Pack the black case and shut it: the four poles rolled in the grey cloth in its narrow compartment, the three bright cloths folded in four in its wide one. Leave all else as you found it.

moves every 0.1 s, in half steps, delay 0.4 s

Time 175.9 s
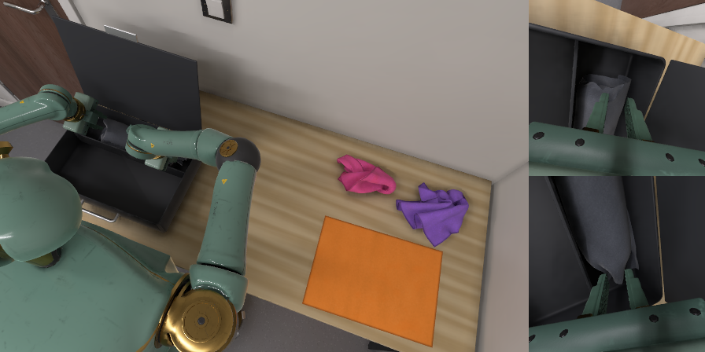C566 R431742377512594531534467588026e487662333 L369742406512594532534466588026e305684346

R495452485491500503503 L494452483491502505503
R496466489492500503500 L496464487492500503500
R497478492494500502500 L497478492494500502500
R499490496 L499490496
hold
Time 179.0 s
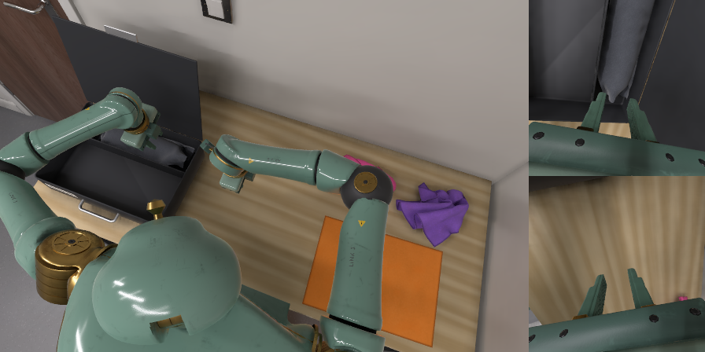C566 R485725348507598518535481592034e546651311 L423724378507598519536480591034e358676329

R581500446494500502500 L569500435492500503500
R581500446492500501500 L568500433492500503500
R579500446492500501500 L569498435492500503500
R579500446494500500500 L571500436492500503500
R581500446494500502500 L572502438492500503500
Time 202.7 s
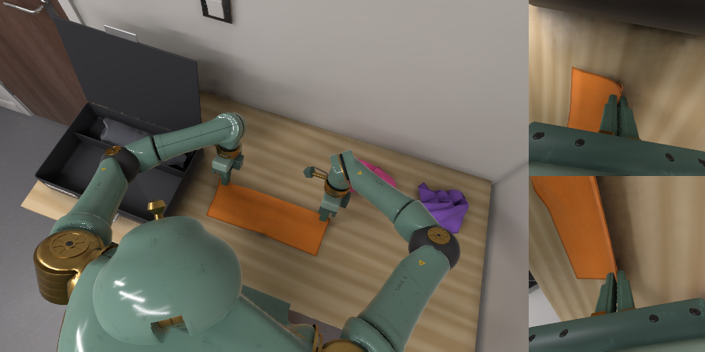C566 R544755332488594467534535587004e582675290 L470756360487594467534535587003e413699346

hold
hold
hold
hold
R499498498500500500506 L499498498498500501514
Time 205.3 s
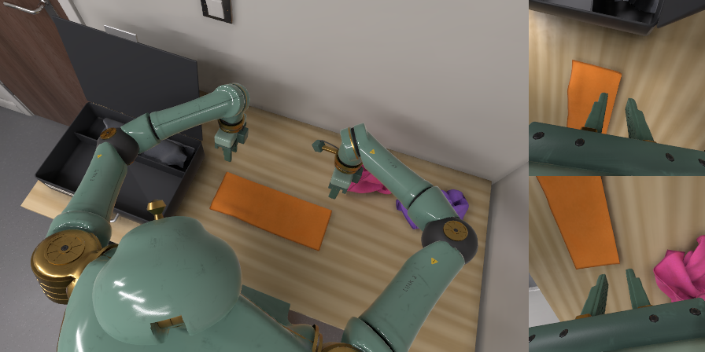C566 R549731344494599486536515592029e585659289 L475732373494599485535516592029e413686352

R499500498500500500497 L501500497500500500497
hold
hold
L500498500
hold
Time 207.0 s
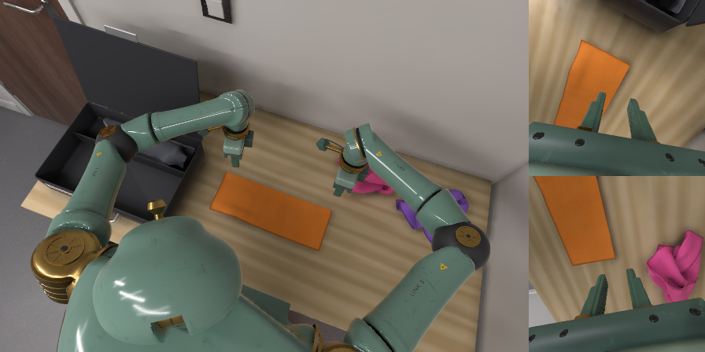C566 R552729345496599490536511593030e587658287 L481731366497599489507511599035e414684353

R524498503506500498500 L525506473503468501505e516506497
R524496503506500498500 L525504473504466499500
R522496501505500496500 L525506473504466501500
R522498501505500496500 L525506473503468501500
R522498503506500498500 L525504475503468501500
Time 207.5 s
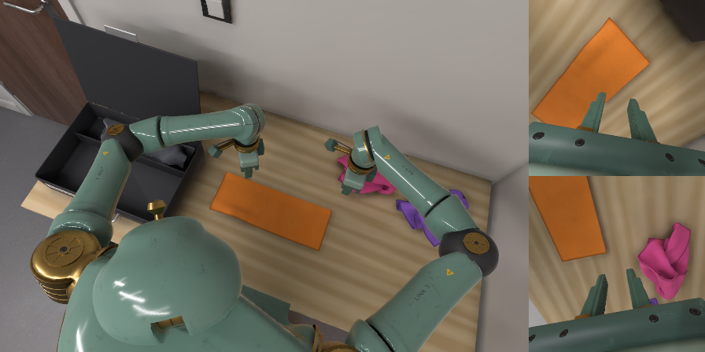C566 R558729346498600496536505593030e590658283 L489733359499600492475508597038e419684353

R524496503508500497500 L525506475504466501500
R524496503508500497500 L525506473504466499500
R522498503506500498500 L522504472504468499500
R522498503505500496500 L523506473503468501500
R524496503505500496500 L523510475503466501500
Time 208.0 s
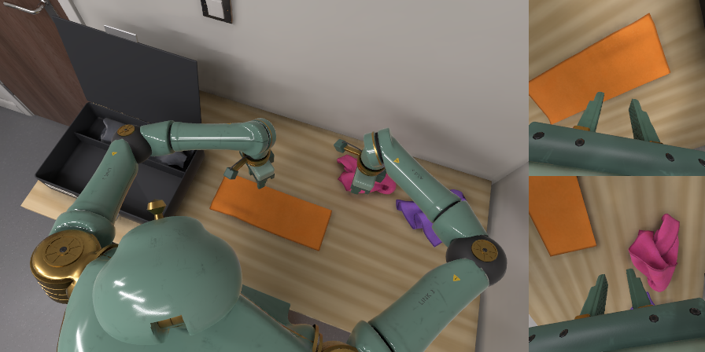C566 R565728347501600501536499593030e593657280 L496735352500600496446504584040e425684353

R524496503506500498500 L521514474503466501500
R522496501506500498500 L515524476502466499500
R520498502506500498500 L511536477500466500500e513524489
R518498503506500498500 L508546480500468500500e510532486
R515498501506500498500 L507552483500472500500
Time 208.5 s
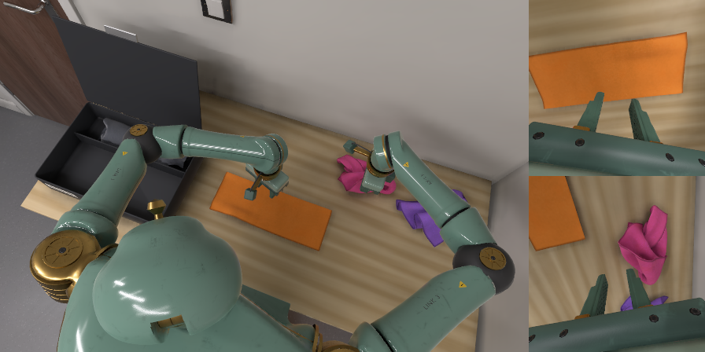C566 R571728348503600506536493593030e594657277 L502737346500600499424501565040e430683352

R513498500 L503560489499484498500
R511498501502500499500 L500566494
L499552498
R503498501501500497500 L500532500
R502498499 L499516498
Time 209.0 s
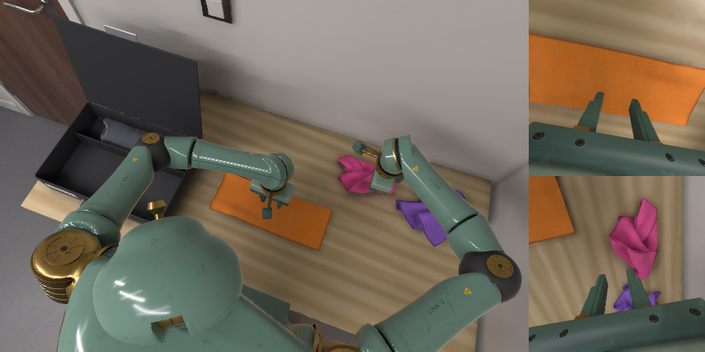C566 R576727348504599512536488593030e596658274 L505748340499600500408499538040e434688349

R499498498500500500500 L499504498
hold
hold
hold
L500502500
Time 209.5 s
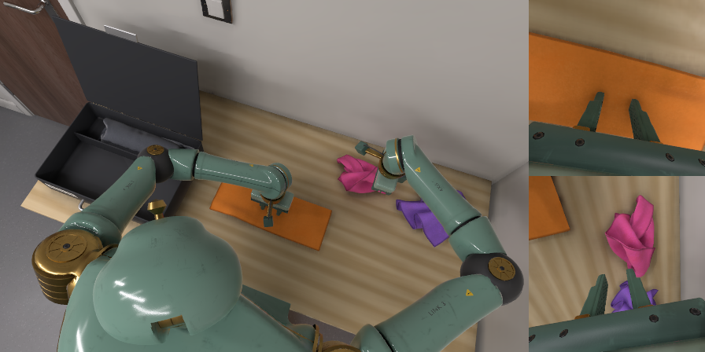C566 R578727349506599513535486592030e597657273 L505760339500600500407500536040e434696346

L500506500
L499506498
L499506498
L499506498
L498508501
L498508501
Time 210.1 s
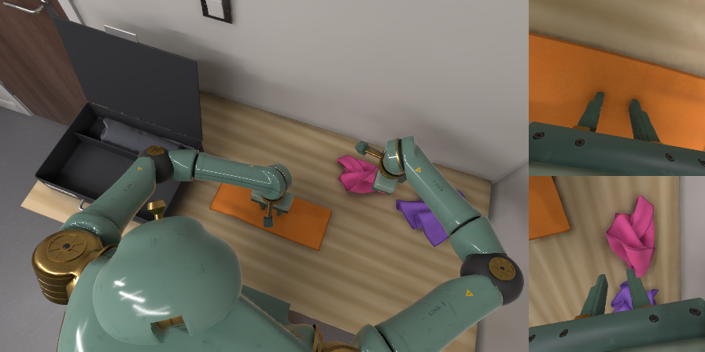C566 R578727349505599513536486592030e597657273 L505761340500600500407500536040e434696345

R500500500 L498508501500500500495
hold
hold
L499506498
L499506498500500500494
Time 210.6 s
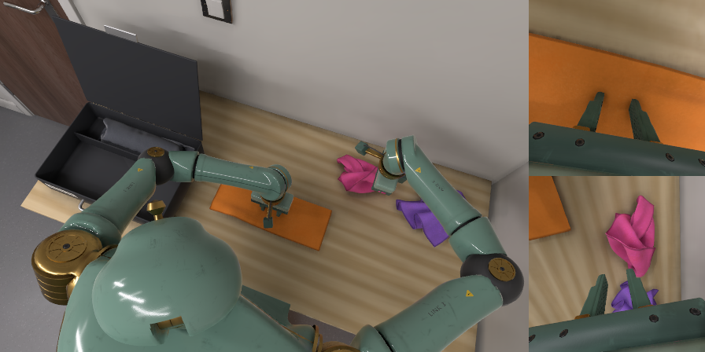C566 R578727349505599513536486592030e596657273 L505762340500600500407500536040e434697345

hold
L498506501500500500495
hold
L498506501500500500494
hold
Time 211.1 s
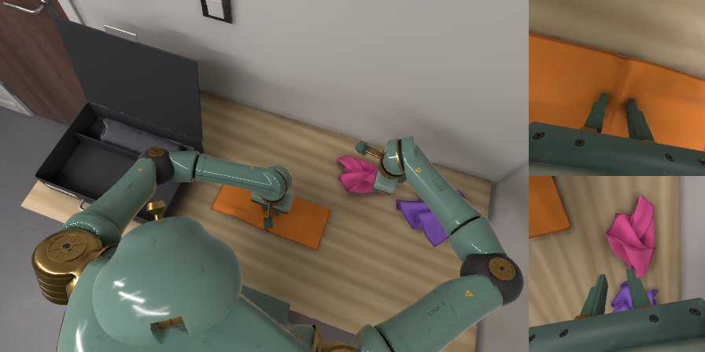C566 R578727349505599513536486592030e596658274 L505762340500600500407500536029e434697345

L497508499500498500495
L497506499
L497506499498500501494
hold
L500508500500500500495
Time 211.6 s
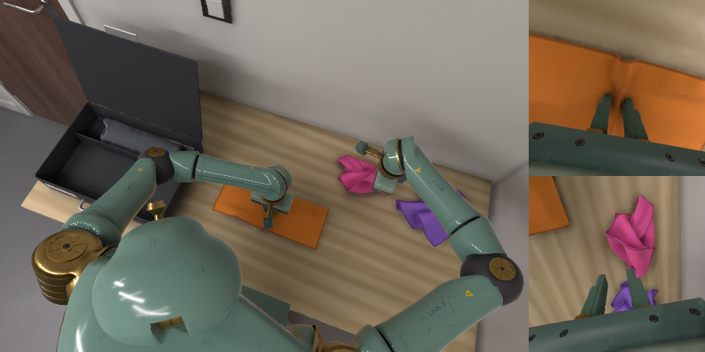C566 R578727349505599513536486592030e596658273 L505762340500600500407500536015e434697345

hold
L497506499
hold
hold
hold
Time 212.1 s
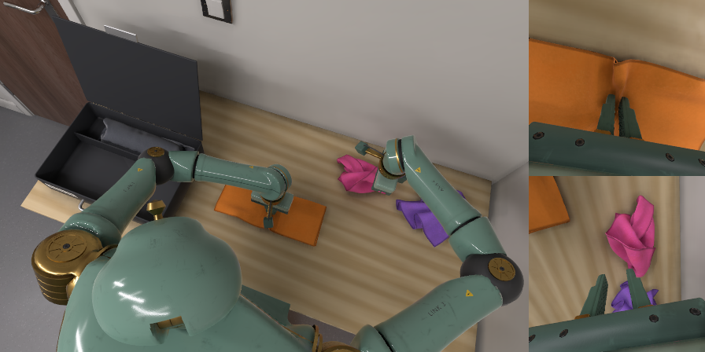C566 R578727349505599513536486592030e596658273 L505762340500600500407500536008e434697345

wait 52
L500494500
L499486498
L499466498
L500446500
L500438500501500502500
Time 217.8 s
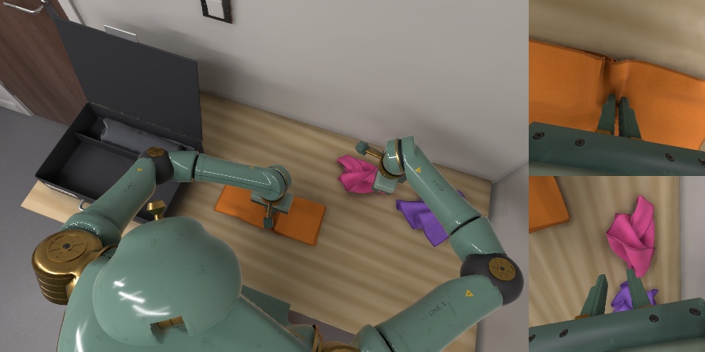C566 R578727349505599513536486592030e596658273 L505762340500600500407500536007e434697345

L500436500
L500434500
L499434498
L499434498
L498434501
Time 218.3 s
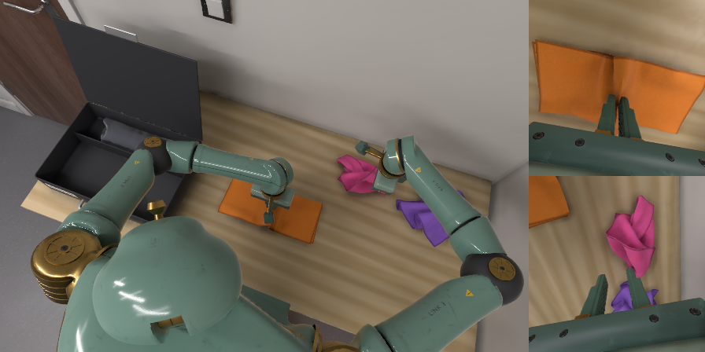C566 R578727349505599513536486592030e596657273 L505749340500600500407500536007e434690348

L497434499
L495436497e501458508
L491436497e496460508
L484438497
L480438496501502502500
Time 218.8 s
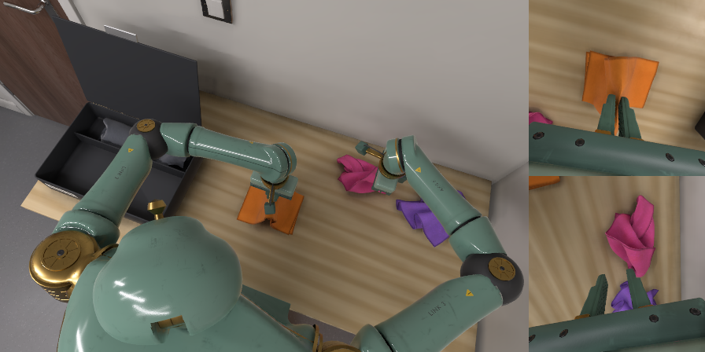C566 R578727349505599513536486592030e596658273 L505729340500600500407500536007e435674353

L475440494
L468448494
L463456496
L453466499
L445474499e451486506
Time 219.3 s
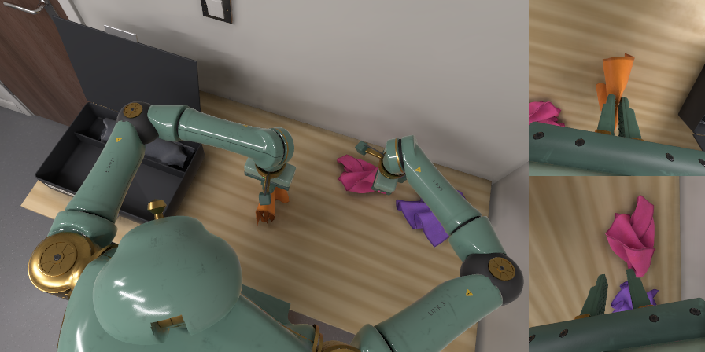C566 R578727349505599513536486592030e596658273 L502713339500600500407500536007e432665355

L439480499
L435484501
L435484501
L435486501
L437486502
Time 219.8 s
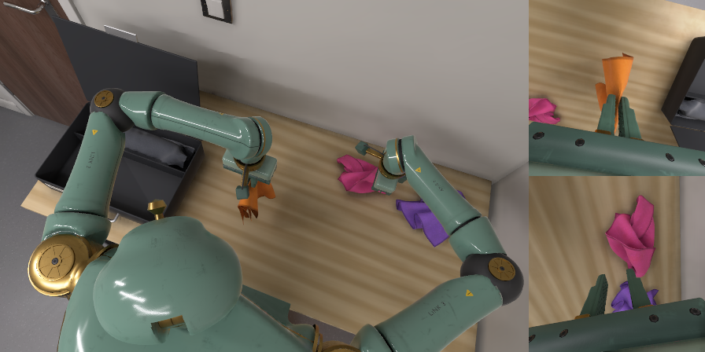C566 R578727349505599513536486592030e597658273 L489703338500600500407500536007e422656357

L441486501e446498491
L456490500e461502492
L472496499e475496494
L487498500e491498497
Le496498499
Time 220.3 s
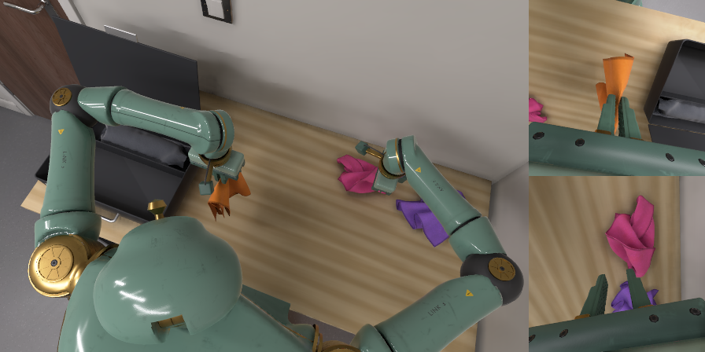C566 R578727349505599513536486592030e597658273 L471699338500600500407500536007e401652355

hold
hold
hold
hold
hold
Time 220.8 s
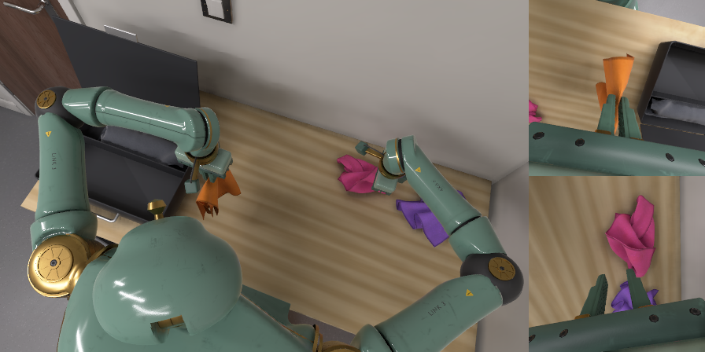C566 R578727349505599513536486592030e596658273 L467698338500600500407500536007e397652354

hold
hold
hold
hold
hold
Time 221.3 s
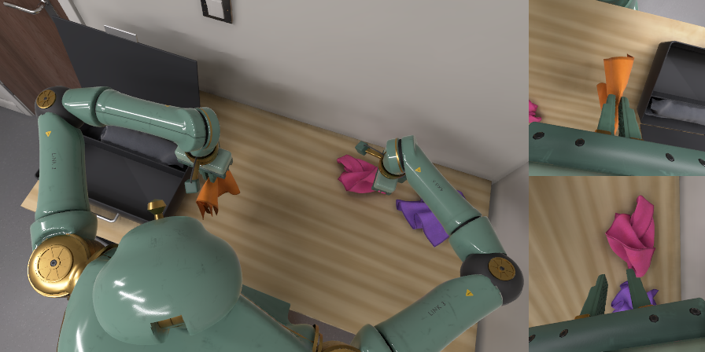C566 R578727349505599513536486592030e596658273 L467698338500600500407500536007e397652354

L499500498
L495506497
L487514498
L476526497
L467536496
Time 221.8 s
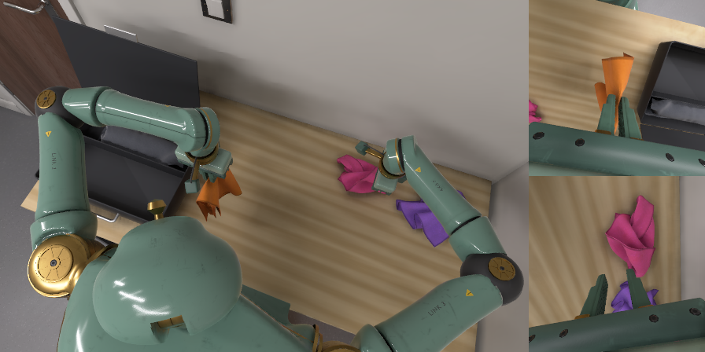C566 R578727349505599513536486592030e596658273 L467698338500600500407500536007e397652354

L463542498
L461542498
L458536499499498498500
L453530505
L450526508499500496500
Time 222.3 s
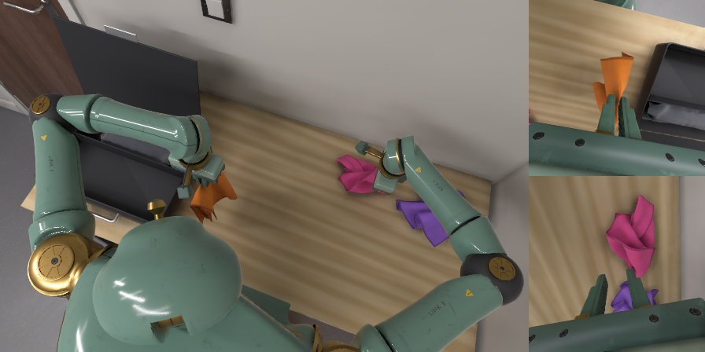C566 R578727349505599513536486592030e596658273 L460706338500600500407500536007e390658353

L449522511498500494500
L448518513498500494500
L446516514498500494500
L446518514498500494500
L448522513498500494500
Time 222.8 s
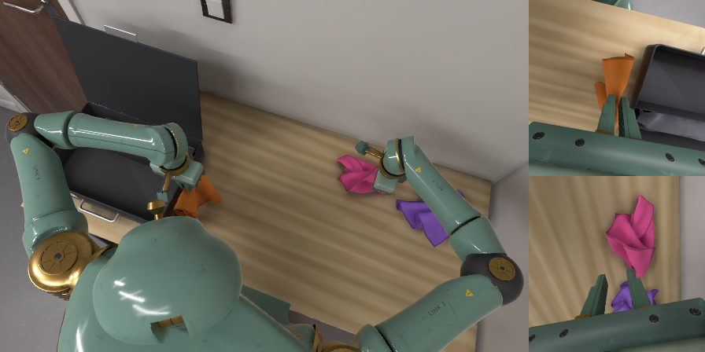C566 R578727349505599513536486592030e597658273 L449714339502600499407503536007e378664347

L450524515497500492500
L453526516497500492500
L453528518497500492500
L453528518497500492500
L453528516498500494500
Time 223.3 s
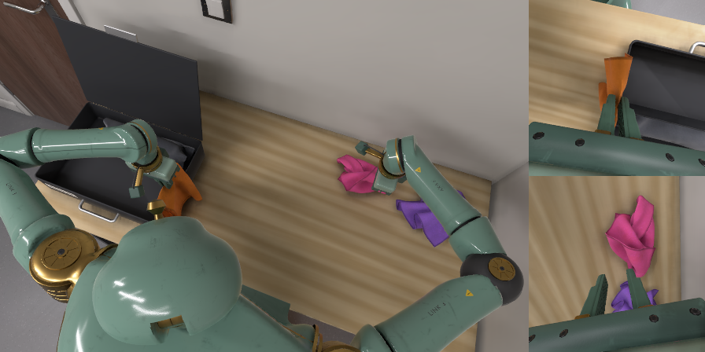C566 R578727349505599513536486592030e597658273 L433721343510599496407510536007e357666330

L453528516498500494500
L453530518497500492500
L453530518497500492500
L454530515498500494500
L454532515498498494500
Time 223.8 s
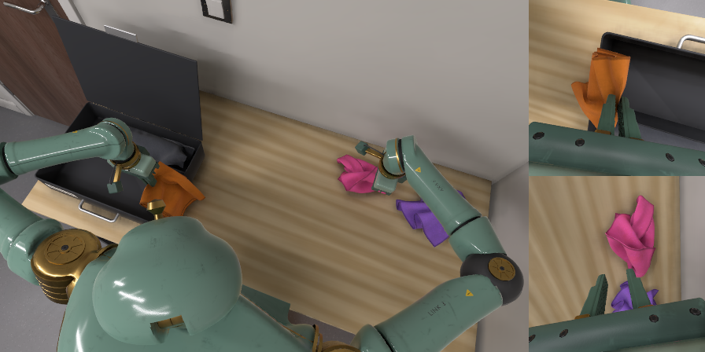C566 R578727349505599513536486592030e597658273 L419729348516598494408517536007e348664318

L455532517498498494500
L455532517498500494500
L455532517499500496500
L455532517499500496500
L455532517498500494500
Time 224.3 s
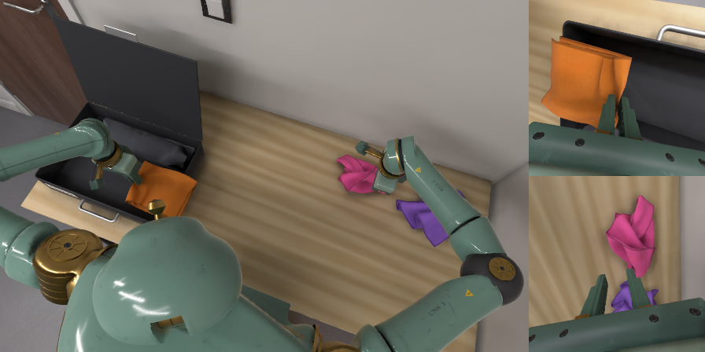C566 R578727349505599513536486592030e597658273 L408737352522597492409524534007e345662312

L453530518498500494500
L451526518499500496500
L451524518499500496500
L449522519499500496500
L448518520
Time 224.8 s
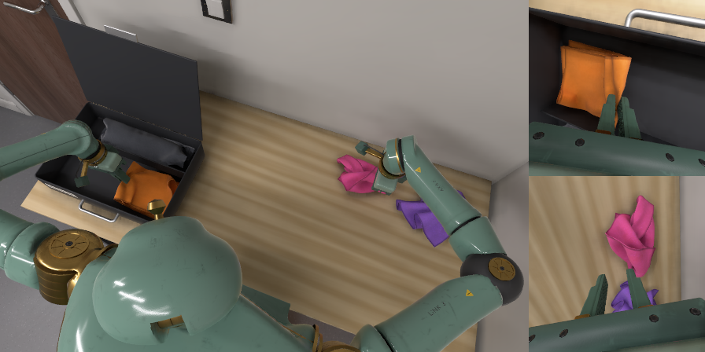C566 R578727349505599513536486592030e597658273 L395746357527596489411529534007e344661310

L448514520499500498500
L448514520499500498500
L446514520
L446512522
L446508522499500498500
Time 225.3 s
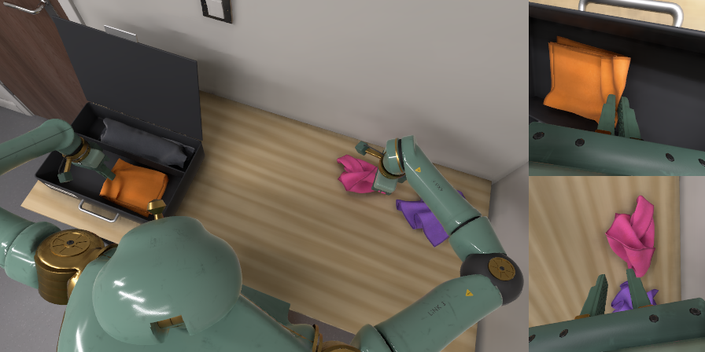C566 R578727349505599513536486592030e597658273 L381752363530595488412532534007e344662311

L444506521
L446504520
L449504519
L463502515
L473502509
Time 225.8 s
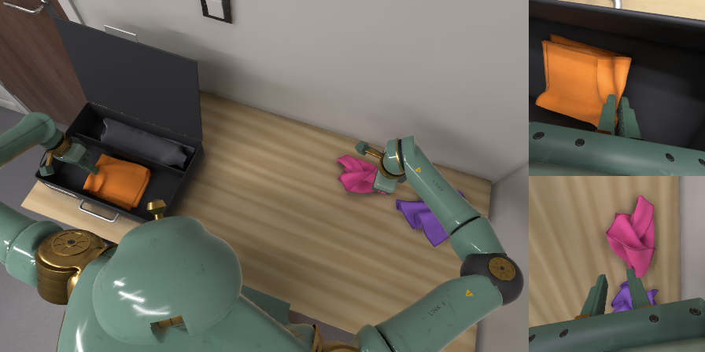C566 R578727349505599513536486592030e597658273 L366756369532594487412534534007e346665314

L482502504
L487502500500498500500
hold
hold
L491500499
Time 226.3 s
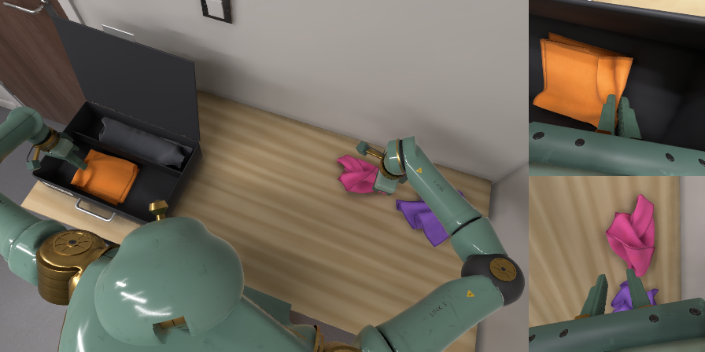C566 R578727348505599513536486592030e597658273 L357756372531594488412534535007e348669317

L491500499499498496506
L493496498
L493490498499498496509
L495486497
L495482497
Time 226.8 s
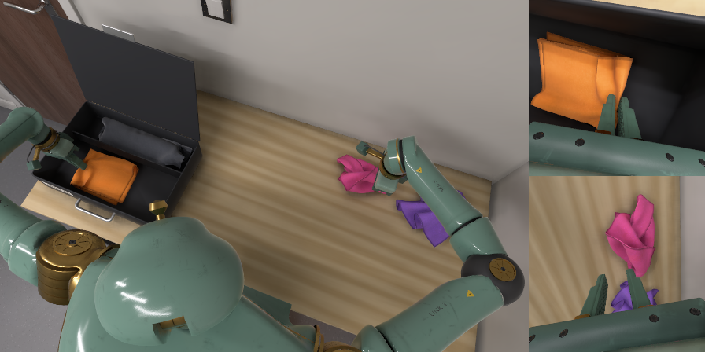C566 R578727349505599513536486592030e597658273 L357756373530595488412532535013e348668317

L499482498
L502482499
L502482499
L500478500500500500504
L500462500
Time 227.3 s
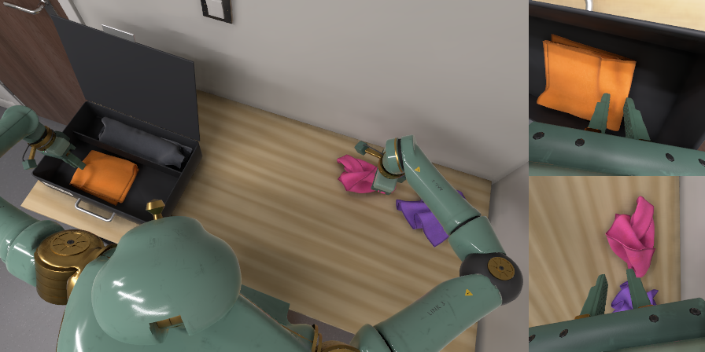C566 R578727349505599513535486592030e596657274 L356753372532594488412534534022e347667316

L501448497501500502505
L505442496502500506500
L507440496503500509500
L511438496504500511500
L515440495504498511500
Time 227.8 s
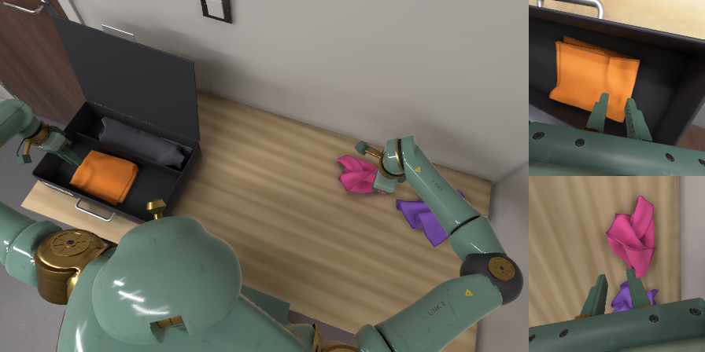C566 R578727349505599513536486592030e596658273 L356746372531594488412534534027e346664314

L515442493504498511505
L513446494503500509500
L509460495502500506500e494500489
L506476498501500504500e497504492
L504488499
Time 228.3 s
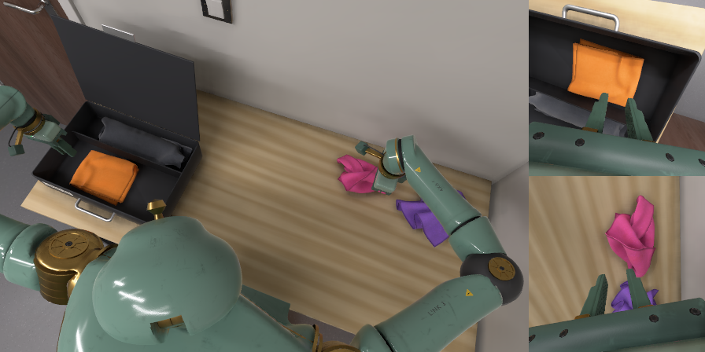C566 R578727349505599513536486592030e596658273 L359729371522597492409523534032e342657307

hold
L499498498500500500503
hold
L500500500500500500494
hold
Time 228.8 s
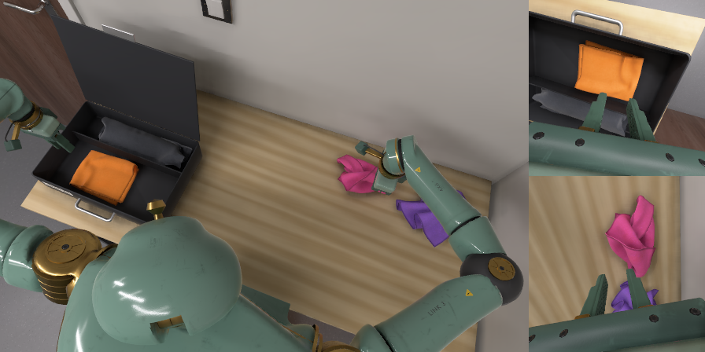C566 R578727349505599513536486592030e596658273 L361722370517598494408518534032e341656303

hold
hold
R499500503500496500500 L504498499499500498500
R497502505499492498500 L508496499
R497504509501484496500 L515494501498500494504
R497504516501478496503 L524492503496502493500
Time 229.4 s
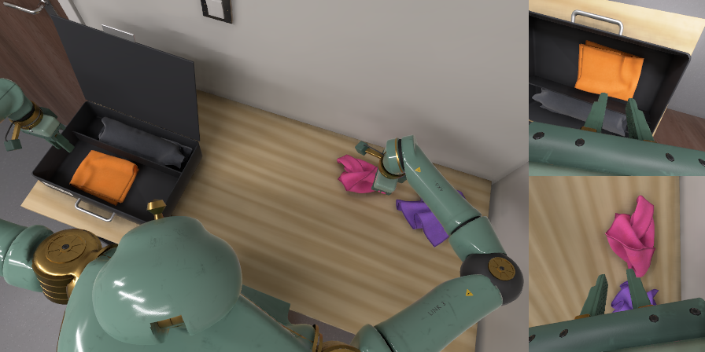C566 R578727349505599513536486592030e596657273 L361722370517598494408518534029e341656304

R494504519501472496500 L532490502495502491500
R492506522500468494497 L541488503496500487500
R493506523500468494500 L547486503494500483500
R491504524500468494500 L553484506492500482500
R492506522499466492500 L557482506492500482500
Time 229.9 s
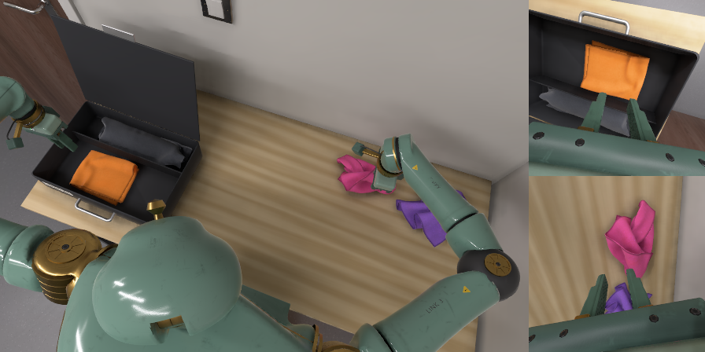C566 R577728351506599513524486596031e595658276 L364721371521597492409522534033e342656305

R492506522499466492500 L559480506494500481504
R493506523500468494500 L558480504494502481500
R493506523500468494503 L558482504494502481500
R493506523500466494500 L559484506492500482500
R493504523500466494495 L558484504491500480503
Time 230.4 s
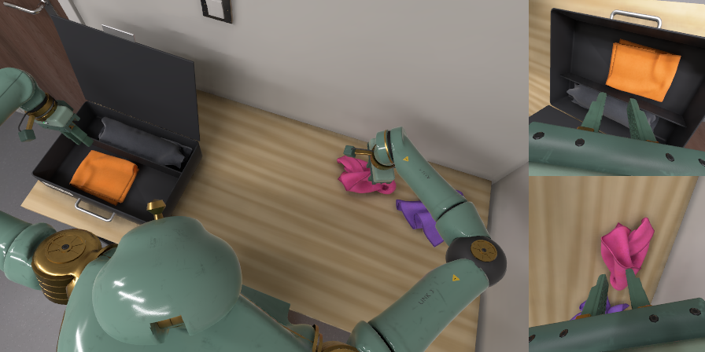C566 R575730358508599515492486599028e591658281 L378717372535593486413538533033e344659310

R491504522500468494500 L559484501494500481500
R492506522500468494500 L559488499494500481500
R492506522500468494500 L560492497494500481500
R493506523500468494500 L559494495492500484500
R491506524500466494500 L559496493492500484500
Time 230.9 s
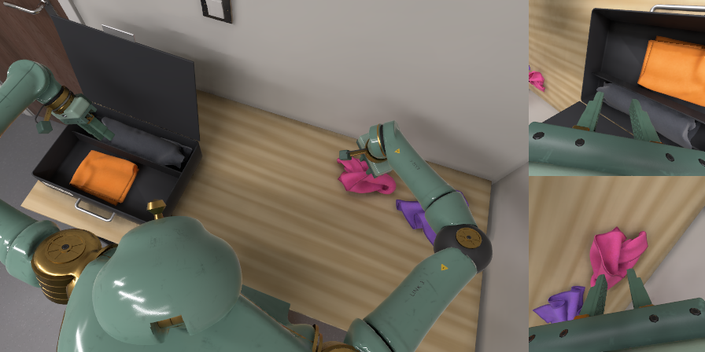C566 R573732364508598517460487591027e587659287 L394712374551584480422555530040e347662316

R492506522500466494500 L559496493494500483503
R493510523500468494503 L559496495494500483500
R492518528499468492500 L557494494494500483500
R494534534501468491495 L549496496495500485500
R496548537501468491500 L541498497496498487500e509526509
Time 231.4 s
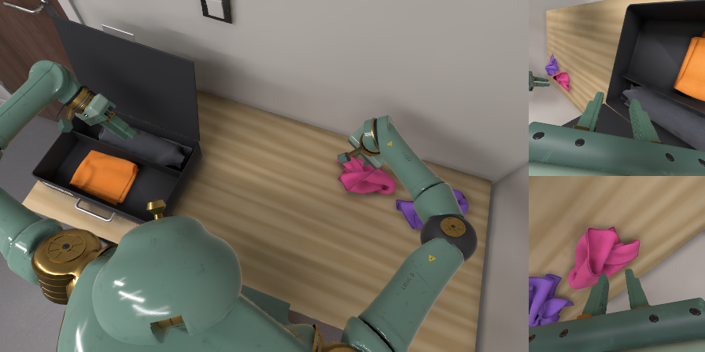C566 R571734371508598519433491574026e582660292 L411710374564573474432569526040e350665321

R496550537501470491500 L535496497496498489500e509528508
R496548533502476493500 L526496496495500491504e508520506
R499534522503484495500 L518496496
R500520513501490496500 L512498498499500496497
R500508506501496497500
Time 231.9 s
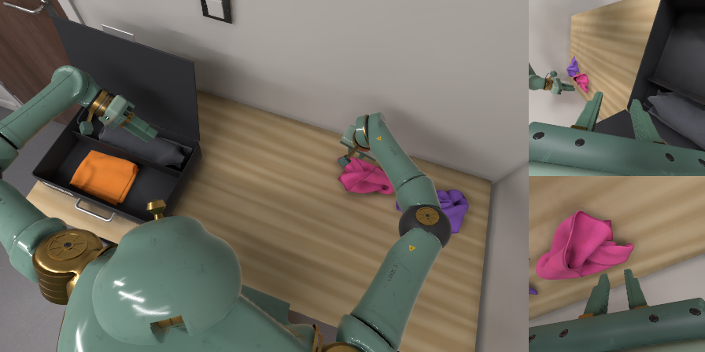C566 R569743380509597522412497547024e571669300 L426710372574561471443580522043e353671325

hold
L499500498
hold
hold
hold
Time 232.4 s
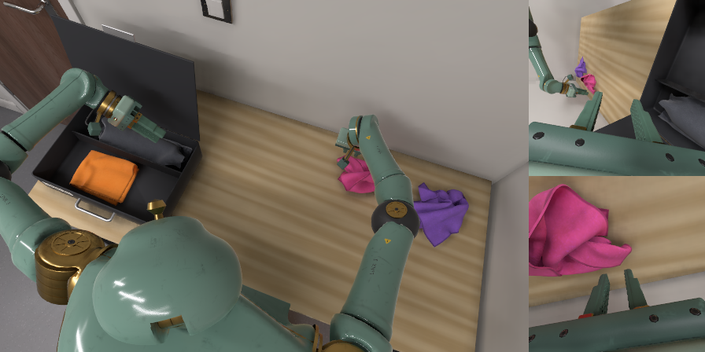C566 R568750385509597524407500536024e565673303 L430709372576557470447582520044e354672326

R500504500
R500508500
R500516500500498500500
R501522502
R501524504
R501526502
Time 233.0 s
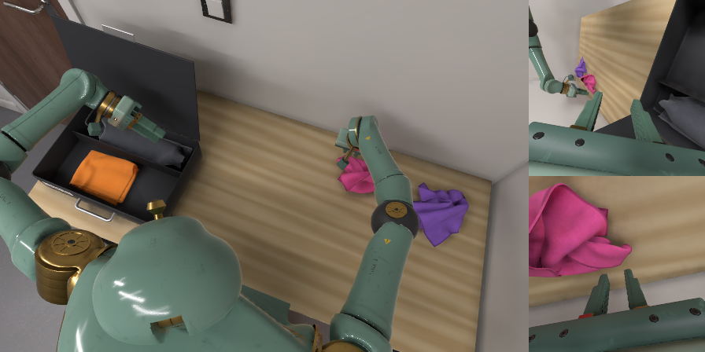C566 R568750385509597524407500537024e565674303 L430709372576557470447582520044e354672325

R497528499498500501500e472512510
R500522500499500498500e470504512
R501512504e479502505
R500506500502500499500e492504503
R499504498e500502500
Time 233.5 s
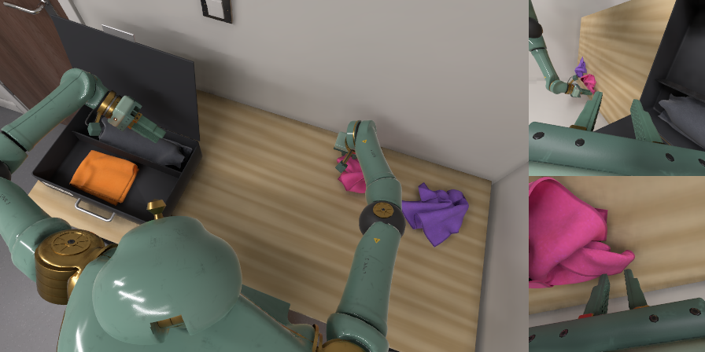C566 R568757386509597524407500536024e560679304 L430709372576557470447582520044e354672325

hold
R500500500
hold
hold
hold
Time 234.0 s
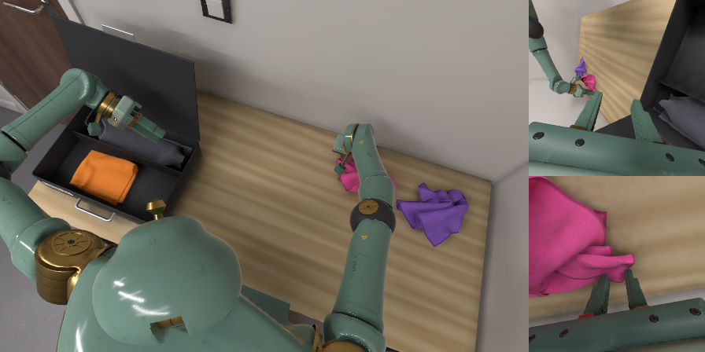C566 R568760386510597524407500536024e556680306 L430709372576557470447582520044e354672325

hold
R499500498
R499502498
hold
R499502498
hold
R499504498
